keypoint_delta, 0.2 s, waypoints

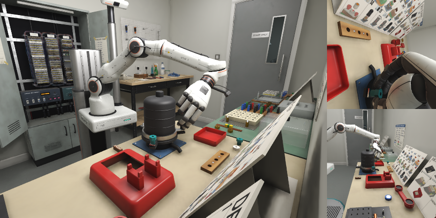R 89 270 702, -56 82 13, -22 0 -98, 19, tips 21 47 176, 34 88 178, 9 87 177, -14 57 92, -30 56 83. Base. Camera 361, 0 29 96, 100 -1 0

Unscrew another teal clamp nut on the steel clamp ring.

R499500527485500432511500460t502512497i499492498m499494498r500500493l501501495 B500500500
